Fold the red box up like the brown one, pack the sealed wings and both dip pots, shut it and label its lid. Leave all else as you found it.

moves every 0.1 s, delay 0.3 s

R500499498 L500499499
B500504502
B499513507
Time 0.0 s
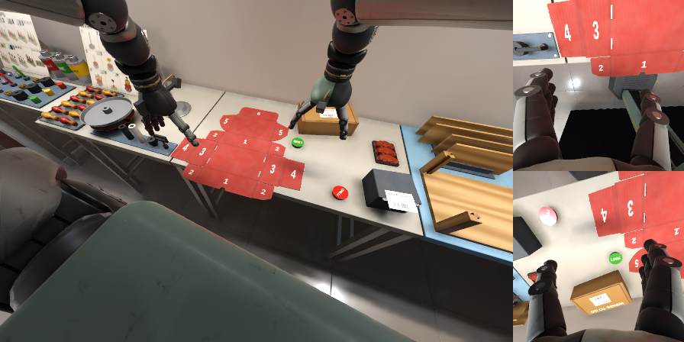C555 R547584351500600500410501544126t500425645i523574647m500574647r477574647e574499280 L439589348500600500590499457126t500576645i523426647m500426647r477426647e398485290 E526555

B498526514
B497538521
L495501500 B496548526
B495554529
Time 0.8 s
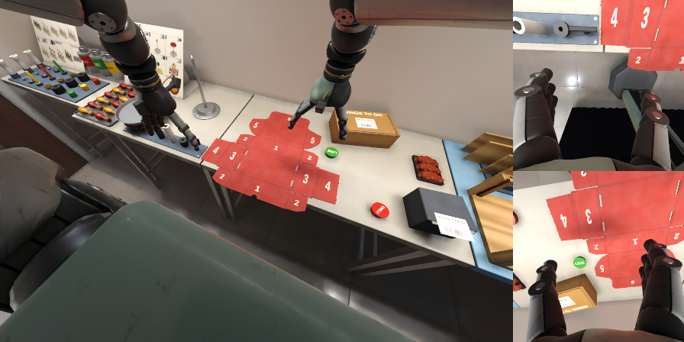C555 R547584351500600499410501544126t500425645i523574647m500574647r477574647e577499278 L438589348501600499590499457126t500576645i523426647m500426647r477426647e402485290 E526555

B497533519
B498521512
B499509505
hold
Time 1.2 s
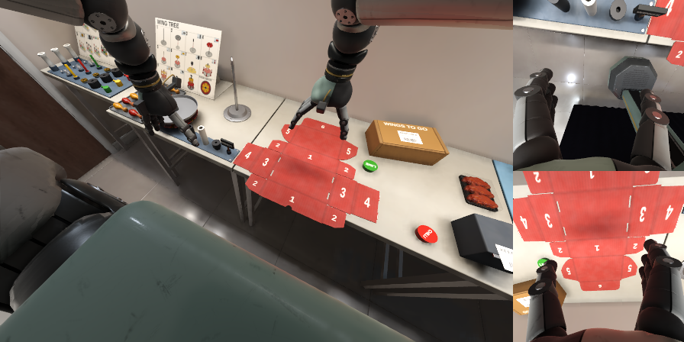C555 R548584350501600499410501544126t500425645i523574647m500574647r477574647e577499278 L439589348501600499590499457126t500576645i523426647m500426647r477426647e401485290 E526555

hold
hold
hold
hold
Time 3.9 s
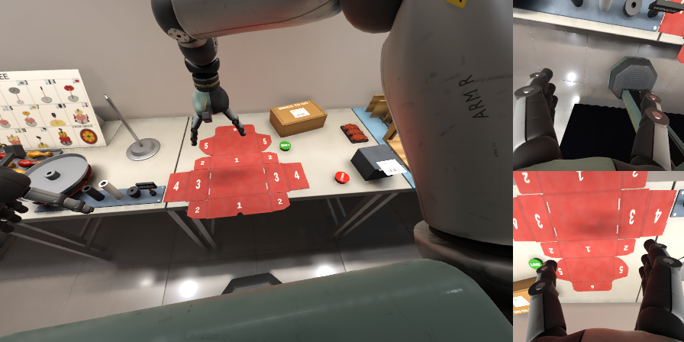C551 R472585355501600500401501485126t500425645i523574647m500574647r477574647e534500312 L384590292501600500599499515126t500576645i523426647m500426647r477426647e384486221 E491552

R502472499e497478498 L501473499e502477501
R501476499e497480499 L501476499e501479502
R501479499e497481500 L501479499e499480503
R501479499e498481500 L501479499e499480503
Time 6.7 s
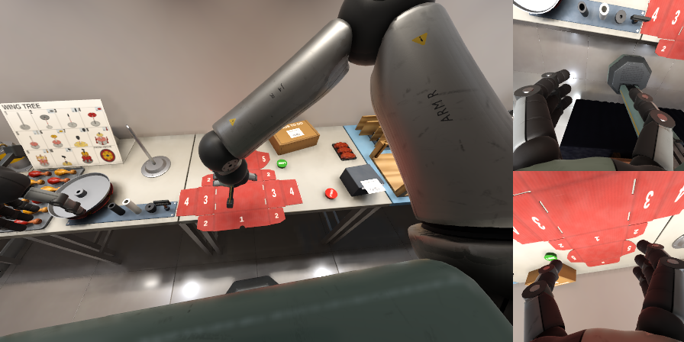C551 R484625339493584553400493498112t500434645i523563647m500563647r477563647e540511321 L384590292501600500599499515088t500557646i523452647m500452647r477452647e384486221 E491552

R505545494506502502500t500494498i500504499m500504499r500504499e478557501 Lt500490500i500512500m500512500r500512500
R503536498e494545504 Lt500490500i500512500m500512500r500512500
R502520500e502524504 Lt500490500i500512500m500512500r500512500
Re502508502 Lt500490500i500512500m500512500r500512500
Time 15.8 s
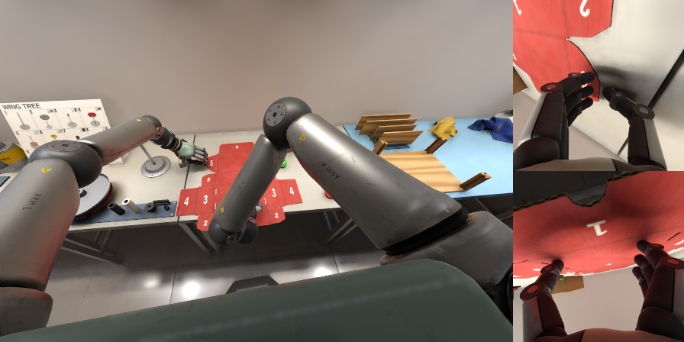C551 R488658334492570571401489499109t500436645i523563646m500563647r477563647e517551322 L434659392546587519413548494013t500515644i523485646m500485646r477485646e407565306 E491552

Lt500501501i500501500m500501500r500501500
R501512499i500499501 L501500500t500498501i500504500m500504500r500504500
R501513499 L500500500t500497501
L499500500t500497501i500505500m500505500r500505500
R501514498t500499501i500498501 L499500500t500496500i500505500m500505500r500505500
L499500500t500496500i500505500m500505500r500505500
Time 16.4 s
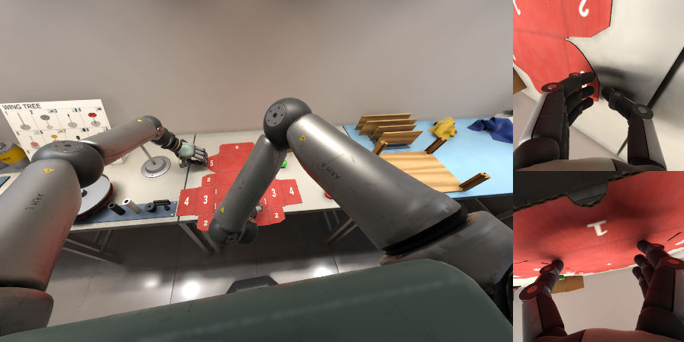C551 R488658334492570571401489500109t500436644i523564646m500563647r477563647e517551322 L433659392546587519412548494009t500513644i523487646m500487646r477487646e407565307 E491552

L499500500t500495500i500505500m500505500r500505500
R501514499 L500500501t500499500i500501500m500501500r500501500
L503501501t500493497i500503498m500504498r500503498
L507502501t500485492i500508496m500509496r500508496
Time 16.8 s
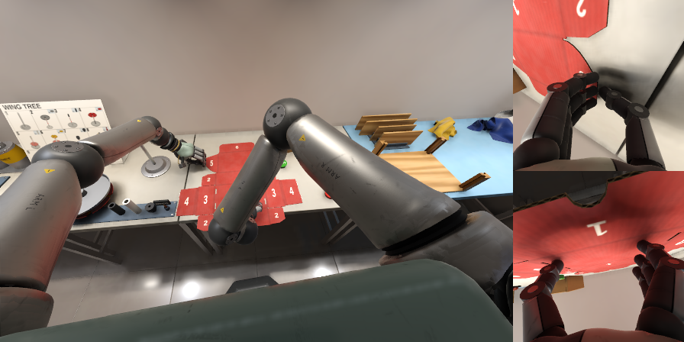C551 R488658334492570571401489500110t500436645i523564646m500563647r477563647e517552322 L433659392546587519413548494000t500509645i523492647m500492647r477492647e407565306 E491552

L509501501t500478487i500512495m500513494r500512495
L510500501t500484492i500507498m500511496r500507498
L509499501t500493496i500500501m500508497r500500501
L506498501501500497500t500501500i500494503m500506498r500494503
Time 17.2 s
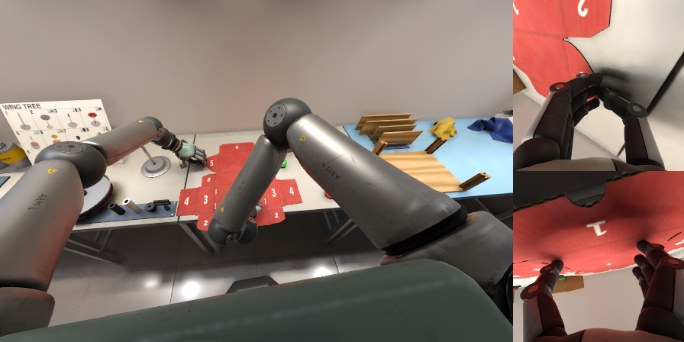C551 R488658334492570571401489500110t500435645i523563646m500563647r477563647e517552322 L434660392546587519413548494000t500505643i523498644m500492647r477498644e408565307 E491552

Ri500498502 L502496501502500493500t500503501i500493503m500504499r500493503
L499495500504500489500
L499494499505500486500t500501500
R501514499 L499495499506500485500
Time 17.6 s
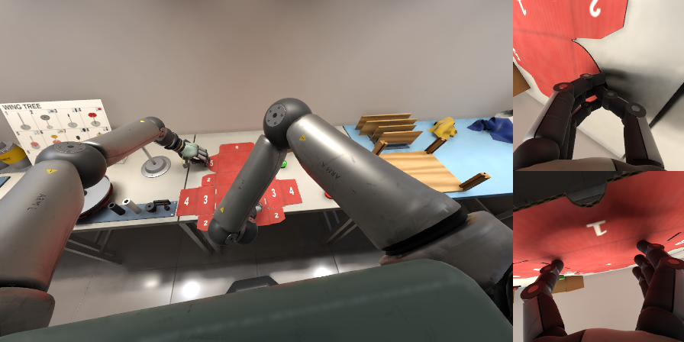C551 R488658334492570571401489500110t500435645i523563646m500563647r477563647e517552322 L437659393549585520414551495000t500504643i523500644m500491647r477500644e408566307 E491552

L500496500506500485500
Ri500498501 L500496500506500485500t500499499m500503499
L500495500506500485500
L502494500506500486500t500498500
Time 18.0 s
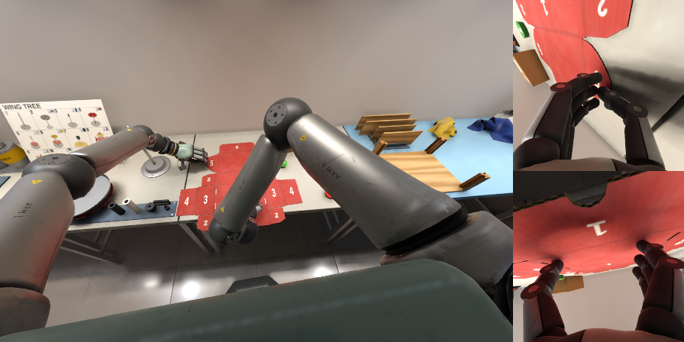C551 R488658334492570571401489499110t500435645i523563647m500563647r477563647e517551323 L437656392565571526426567499000t500507644i523496646m500492647r477496646e402570302 E491552

L505491500505500489500t500498500m500503499
L509490501502500493500
L512489501
L509494501
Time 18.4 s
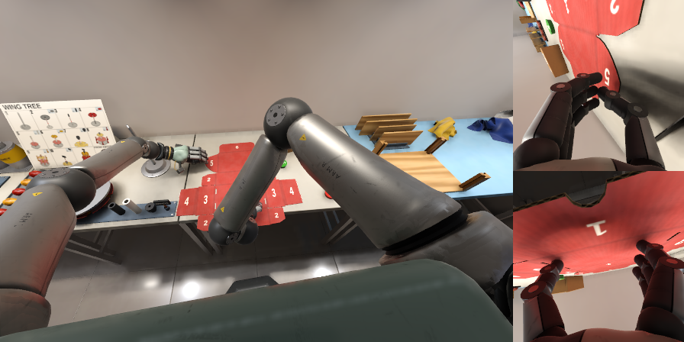C551 R488658334492570571401489499110t500435645i523563647m500563647r477563647e517551323 L438654392578554531442581506000t500507644i523496646m500492647r477496646e399577299 E491552

L503497501500500501500
L500497501498500505500t500502500i500496501m500500499r500496501
L499493500496500510500t500509501i500490501m500494500r500490501
L498490500495500514500t500512501i500487501m500491500r500487501e494472505
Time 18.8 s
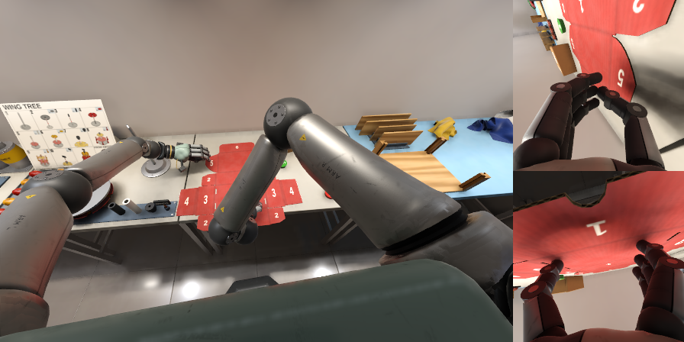C551 R488658334492570571401489499110t500435645i523563647m500563647r477563647e517551323 L441650393580550531445583506000t500507644i523496646m500492647r477496646e397577298 E491552

L497491500494500516500t500511500m500491499
L493496500493500516500t500507500
L491505499494500514500i500497500m500497500r500497500
L488516500497500508500
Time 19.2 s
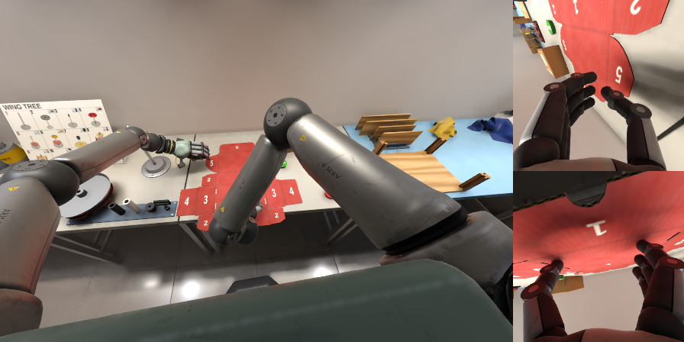C551 R488658334492570571401489499110t500435645i523563647m500563647r477563647e517552322 L440648393571564528433574502011t500515645i523486647m500486647r477486647e395570298 E491552

L486524499499500503500
Ri500498500 L491518499
hold
hold
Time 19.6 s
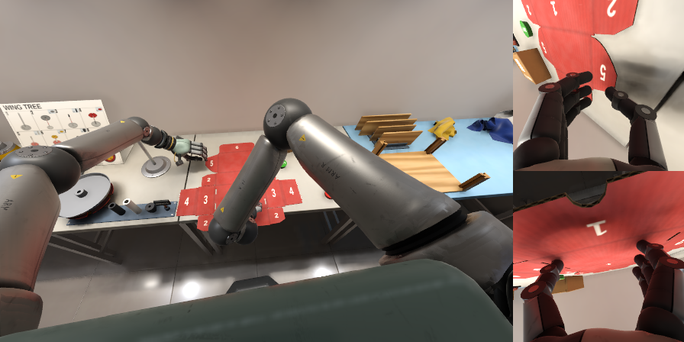C551 R488658334492570571401489499110t500435645i523563647m500563647r477563647e517552322 L435652392560576524422562498020t500519645i523482647m500482647r477482647e398564302 E491552

Ri500498501
hold
hold
Ri500498502 L501501501
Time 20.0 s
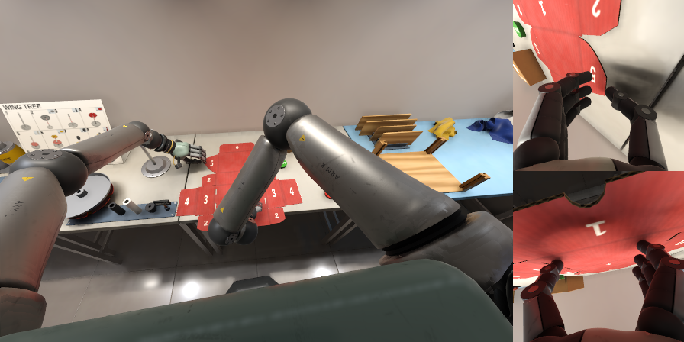C551 R488658334492570571401489500110t500435645i523563646m500563647r477563647e517552322 L433655392560577524422562498020t500520645i523482647m500482647r477482647e400567302 E491552

L501501502
L501501502
hold
hold
L500502500499500502500t500499500i500501500m500501500r500501500
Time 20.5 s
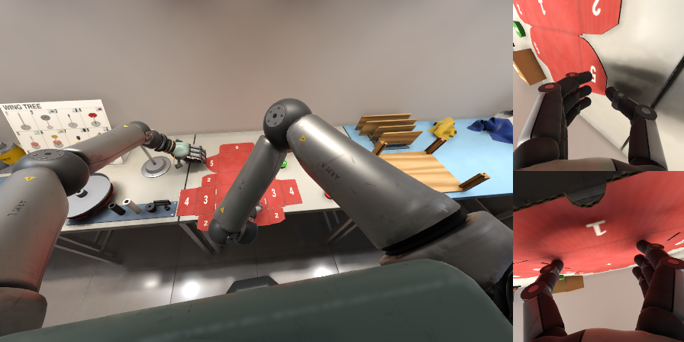C551 R488658334492570571401489500110t500435645i523563646m500563647r477563647e517552322 L433655392560576524422562498020t500520645i523482647m500482647r477482647e400567303 E491552

L500504501498500504500t500496500i500505500m500505500r500505500
L501506502497500506500t500495500i500506500m500505500r500506500
L502507501497500507500t500495500i500506500m500506500r500506500
L501506501497500507500t500495500i500506500m500506500r500506500
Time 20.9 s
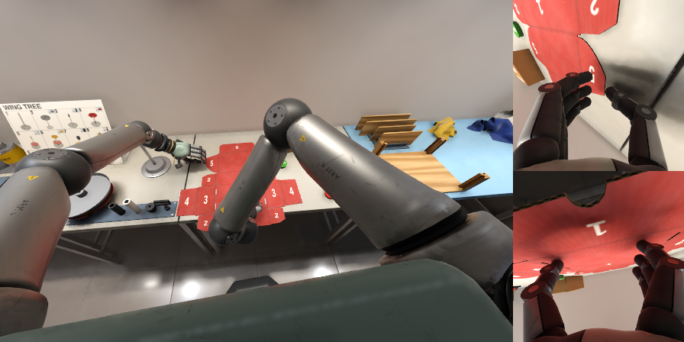C551 R488658334492570571401489499110t500435645i523563647m500563647r477563647e517552322 L433656392558578523420561497019t500519645i523482647m500482647r477482647e401567303 E491552

L501506501497500507500t500495500i500506500m500506500r500506500
L501505501498499506500t500495500i500506500m500506500r500506500
L501504500499500504500t500495500i500506500m500506500r500506500
L501503500499500502500t500495500
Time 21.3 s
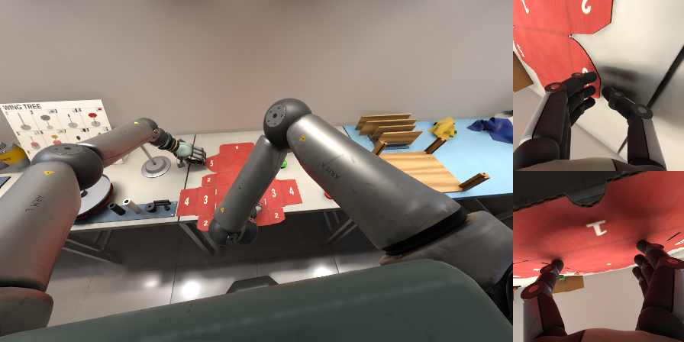C551 R488658334492570571401489500110t500435645i523563647m500563647r477563647e517552322 L433658393551584520415552495007t500514645i523490647m500489647r477490647e407566306 E491552

Ri500497502 L504503501t500499499i500502499m500502499r500502499
L507503501t500493497i500504498m500506498r500504498
L510503500t500486493i500508496m500510495r500508496
Ri500497501 L510502501t500478488i500512494m500515493r500512494
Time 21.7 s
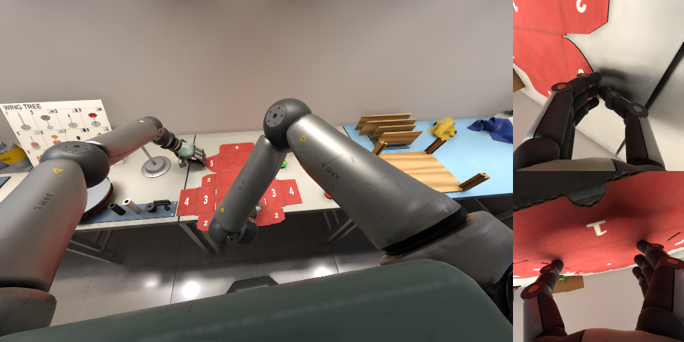C551 R488658334492570571401489499110t500435645i523563647m500563647r477563647e517552322 L433660393546587518413548493000t500508645i523496647m500494648r477496647e410566307 E491552

L509501501t500484492i500507497m500512495r500507497
L508500501t500490495i500501500m500510496r500501500
Rt500501500 Lt500495498i500497502m500508497r500496503
Ri500498501 Lt500498499i500495503m500506498r500494503
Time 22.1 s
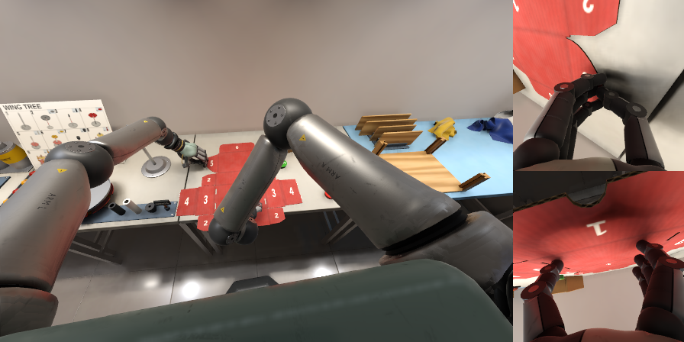C551 R488658334492570571401489499110t500435645i523563647m500563647r477563647e517552322 L436660393546587518412548493000t500505643i523504643m500493647r477505642e411566308 E491552

hold
Ri500498501 L506501500500500498500
Ri500498501 L505499500502500494500
L505497500504501490500
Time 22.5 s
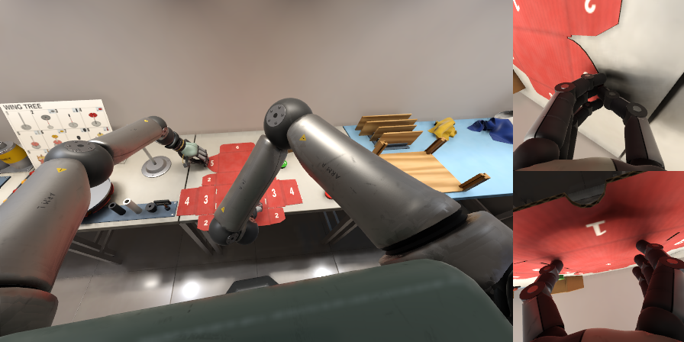C551 R488658334492570571401489500110t500435644i523563647m500563647r477563647e517552323 L436660394546587518412547493000t500507644i523501645m500493648r477502645e412566308 E491552

L504495500505501486500
L504493500506500483500
Rt500501501 L504494500507500482500
L504494499507501482500
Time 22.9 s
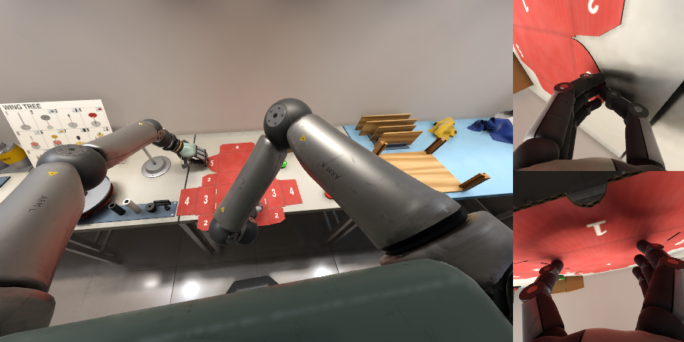C551 R488658334492570571401489500110t500435644i523563647m500563647r477563647e517552322 L437659393553582521417556495000t500510645i523500645m500495647r477500645e408567306 E491552

L505495499507501484500
L506496500506500487500
L506498500503500492500i500499500m500504498r500499500
Rt500502502 Lt500492497
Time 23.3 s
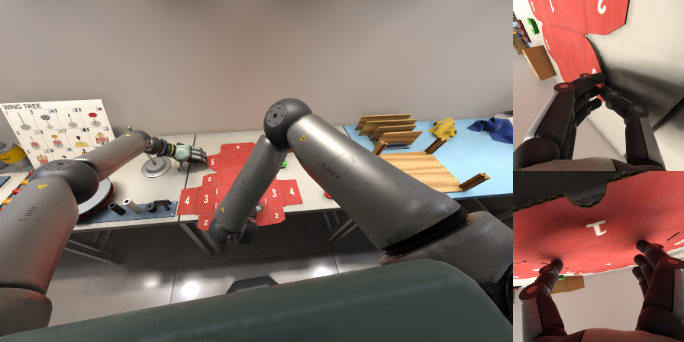C551 R489658334492570571401489500110t500435644i523563647m500563647r477563647e518552322 L436656393571564528433574501000t500510645i523500645m500495647r477500645e402573301 E491552

Li500500499m500505498r500501500
Lt500491496i500501499m500505497
Rt500502501 Lt500490496m500506497r500502499
L507498500500501498500t500490496i500501500
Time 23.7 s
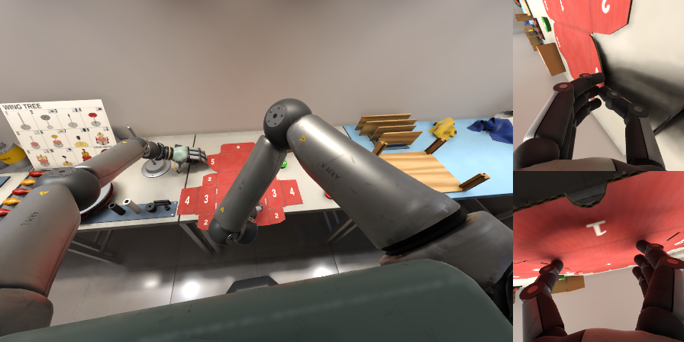C551 R489658334493570571401489501110t500435645i523563647m500563647r477563647e518552322 L436656393576557531439579504000t500509645i523499645m500495647r477499645e401577300 E491552

L509495500501501495500t500489496i500502500m500507497
L512492500502501493500t500490495i500502499r500501499
L516490500502501495500t500490495i500502499
L519490501r500502499
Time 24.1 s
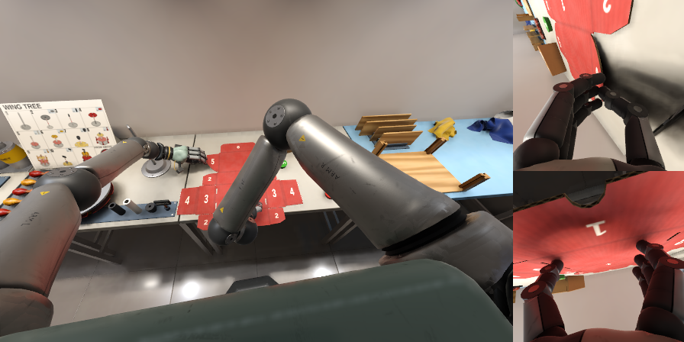C551 R489658334493570572401489501110t500435645i523563647m500563647r477563647e517552322 L436655393577556531440580504000t500508644i523500645m500494647r477501644e401577300 E491552

Rt500503501i500499501 L516495500t500491495m500509496
L512499499
L507499499498500504500t500499498i500496501m500505497r500496501
L504496499496500509500t500511502i500487502m500496499r500486503
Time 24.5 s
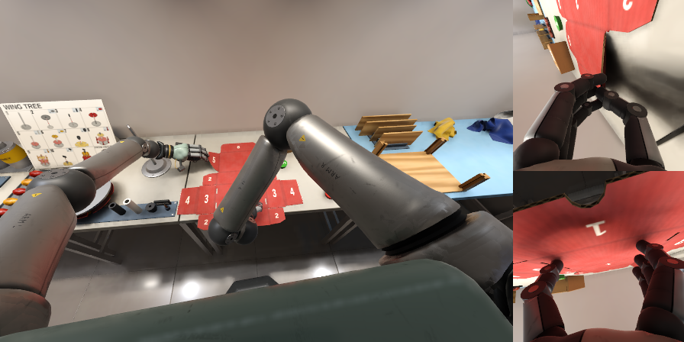C551 R489658335493569572401489501110t500435645i523563647m500563647r477563647e518552323 L440651394580551532444583506000t500504642i523502644m500492648r477502644e399577299 E491552

L502492499494501514500t500519503i500484502m500489499r500484502
L499491500493501516500t500518504i500484502m500489500r500484502
L494495500493500516500t500512502m500492500
L490504499494500514500t500505501m500497500r500494501
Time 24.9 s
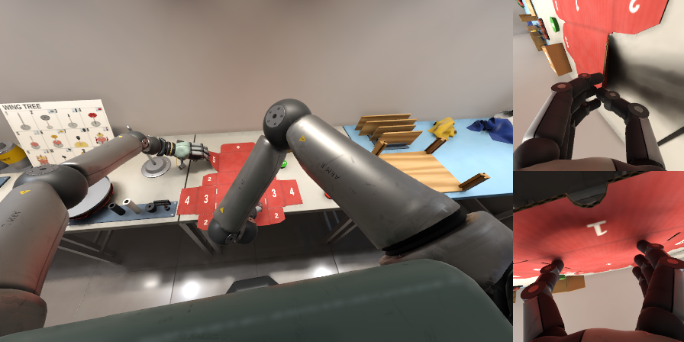C551 R489658334493570572401489501109t500436645i523563647m500563647r477563647e517552322 L441649393575559530437578503000t500507642i523495645m500490647r477495645e397574298 E491552

Ri500497501 L487516499497500508500
L486524499499500503500
Rt500501501 L491518499t500499500m500501500
L497506500
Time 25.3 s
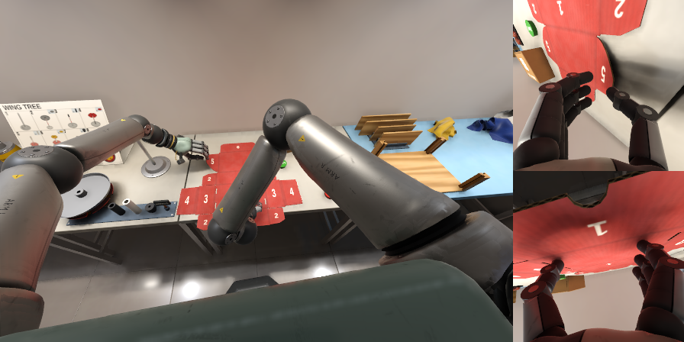C551 R488658334493570572401489501109t500436645i523564647m500563647r477563647e517552322 L437649393561576524422563497023t500521644i523483647m500480647r477483646e399564302 E491552

hold
Lm500501500
L503501501500500501500i500499500m500500499r500498500
L511507504498501504500
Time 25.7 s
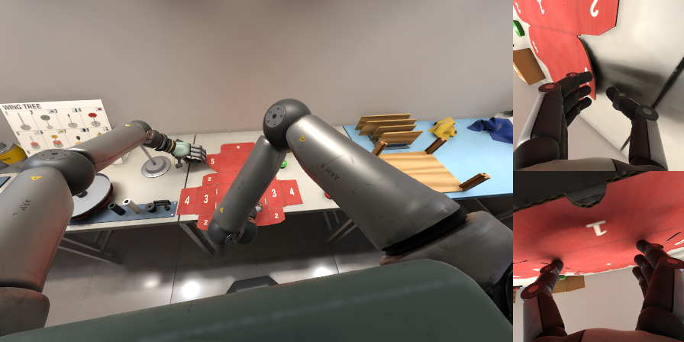C551 R488658334493570572401489501110t500435645i523563647m500563647r477563647e517552322 L433655393560577523422562497022t500521644i523482647m500481647r477483647e402568303 E491552

L519512506497501506500i500499500m500499500r500499500e525502512
L521509505500501500500e514506504
L517504502504500491500i500502500m500501501r500502500
L509506500504500489500t500497501i500505500m500505500r500505500
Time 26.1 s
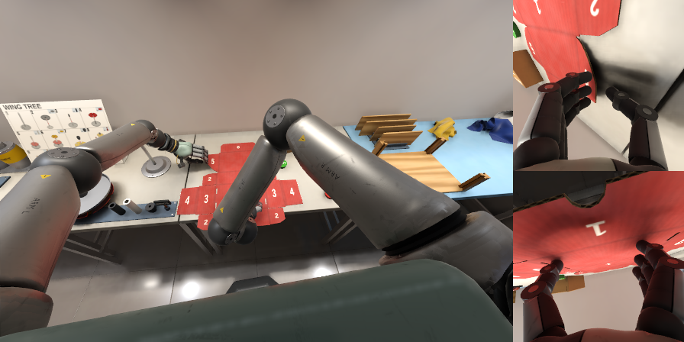C551 R489658334493569572401489501110t500435645i523563647m500563647r477563647e517552322 L436657394557579521419559497021t500520644i523482647m500482646r477481647e406568305 E491552

L504508500503500491500i500505500
L504507500502500494500t500498502i500505500m500506500r500505500
Lt500499502i500506500m500505500r500505500
Rt500503501 Lt500505502i500501500m500505500r500505500
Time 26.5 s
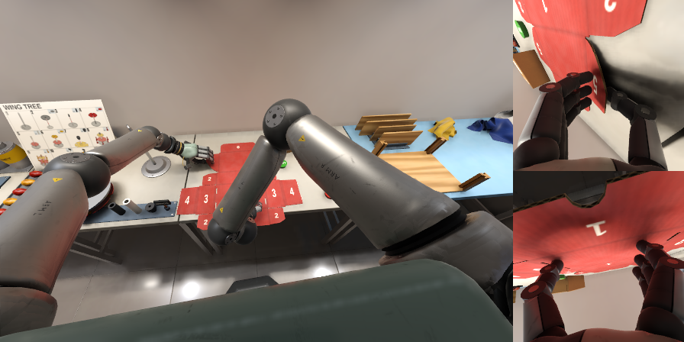C551 R488658335493569572401489501110t500435645i523563647m500563647r477563647e517552322 L442659395565572524426567500014t500515643i523484647m500483647r477484647e408572305 E491552

Rt500503500 Lm500505500r500505500
Ri500498500 Li500500499m500505500r500505500
Lm500501500r500505500
Lt500499500i500503499m500503499r500502499
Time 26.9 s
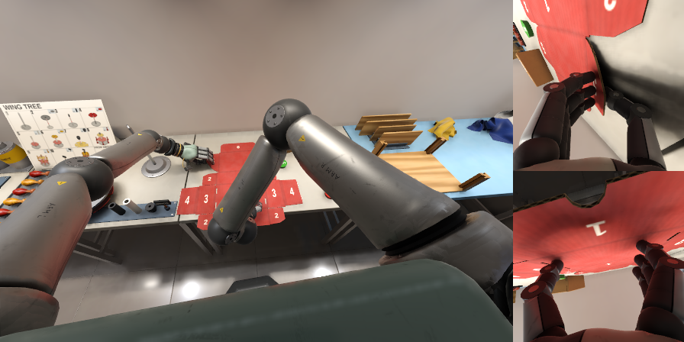C551 R488658335493569572401489501110t500435645i523563647m500563647r477563647e517552322 L442659395567570525428569501005t500512644i523486647m500489647r477489647e408574305 E491552

Ri500497501 Lt500490496i500508497m500507496r500505497
Lt500482491i500513495m500512494r500509494
Ri500497502 Lt500480490i500514495m500513494r500510495
Rt500503502 Li500513495
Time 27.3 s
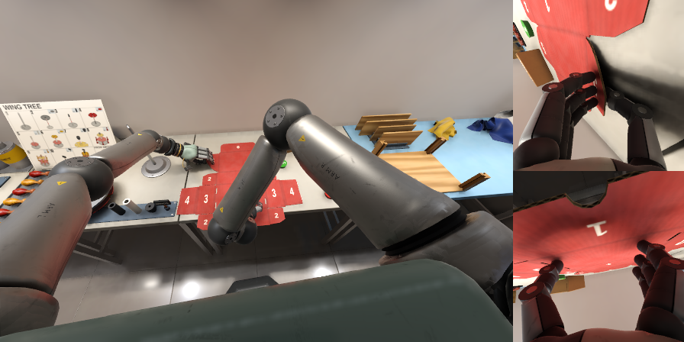C551 R488658335493569572401489501110t500435644i523564646m500563647r477563647e517552322 L442659395567570525428569501003t500512643i523487647m500491647r477494646e408574304 E491552

hold
Ri500496502 Lm500513494
Rt500502502 L501502499
R501511497 L499500499503503498500
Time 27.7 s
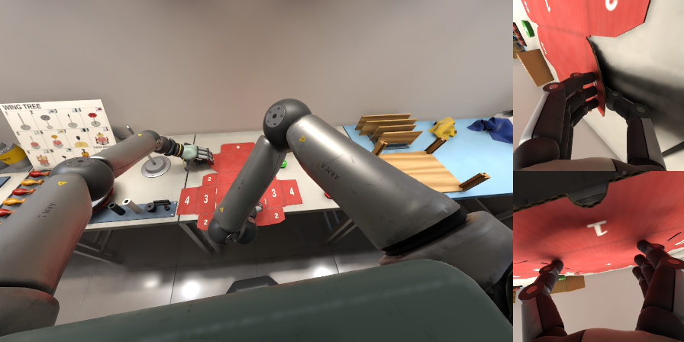C551 R488658334493569572401489501110t500435645i523563646m500563647r477563647e517552322 L442659395568569525428570501000t500510643i523488646m500491646r477495645e408574304 E491552

R501508498 L497497498507507494500
L495491496512509490500
R501508498 L495485494517509487500i500515494r500507497
L495482492519508487500
L496480490520507488500
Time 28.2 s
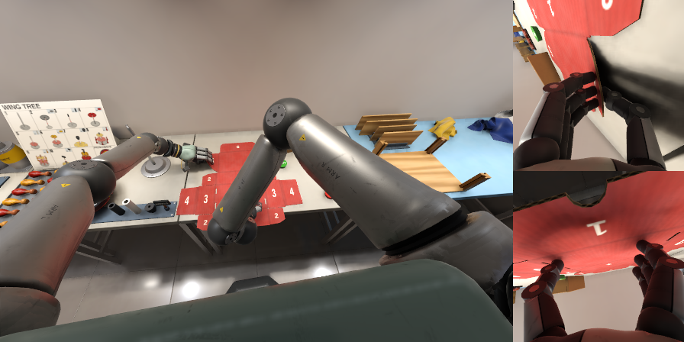C551 R488658334493570571401489501110t500435645i523563647m500563647r477563647e517551322 L442658394574563525434574510000t500508642i523487647m500492646r477496645e408576303 E491552

L497475486524508489500
Rt500502500 L498471482529510489500
L498469476531512489500
Rt500501500i500496501 L500469471532513491500t500485492i500515493m500513494
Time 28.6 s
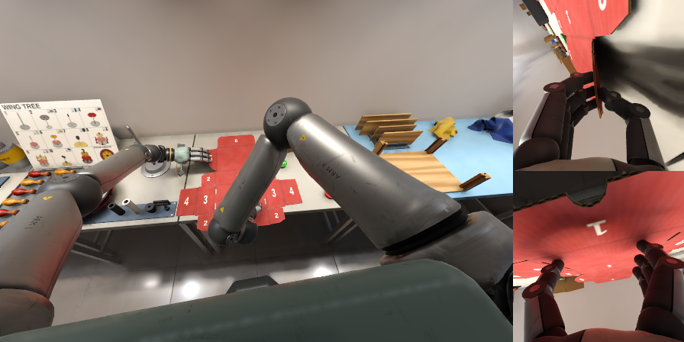C551 R488658334492570571401489500109t500436646i523563647m500563647r477563647e517551322 L442650391587540530451578538000t500507642i523487647m500492646r477496645e400581297 E491552

R501508499t500501500 L501471466532512494500
L502474462533512496500
Ri500495501 L502479459534511498500
Rt500501500 L503485459534510500500
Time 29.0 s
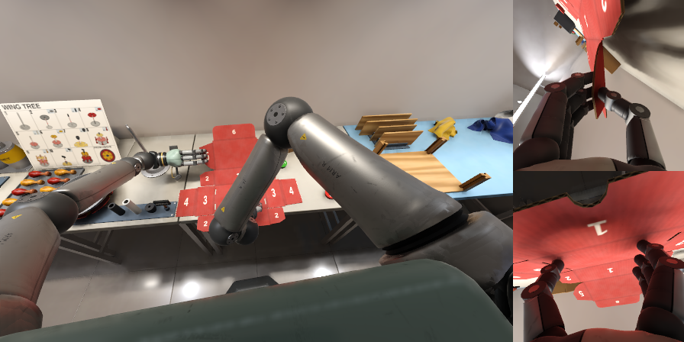C551 R488658333491570571401489499109t500436645i523564647m500563647r477563647e517551322 L442637381595514527470557576000t500507642i523489647m500492646r477496645e389584288 E491552

L503491458534510502500
Ri500495501 L503495459533510504500i500512494r500509496
L503500459533512505500
L503505460532514506500
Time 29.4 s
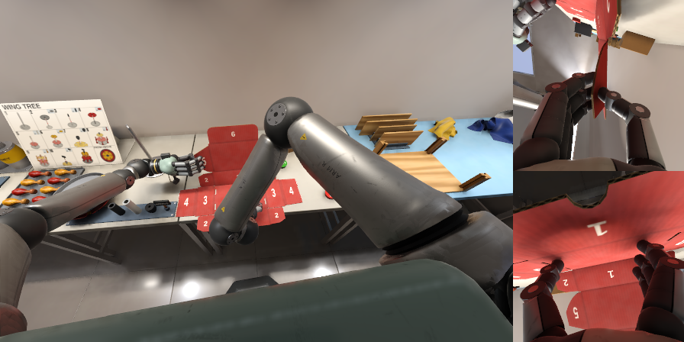C551 R488658334491570571401489499109t500436645i523564647m500563647r477563647e518551322 L444629364599501516484513598000t500507642i523490646m500493646r477495645e380583278 E491552

Ri500494501 L503510463531515508500
L503513466530515510500
Rt500500501 L503516470527514511500
L503516474524512512500t500486493i500511494m500513493r500511495
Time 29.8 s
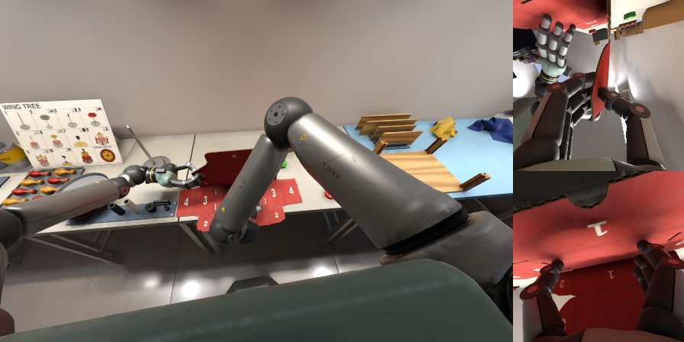C551 R488658334491570571401489499109t500436645i523564646m500563647r477563647e518551322 L446631347600505499502465594000t500507642i523491646m500493646r477494645e375577275 E491552

L502514480519509511500
Ri500494502 L501510487513507508500
L500506492506504505500
hold
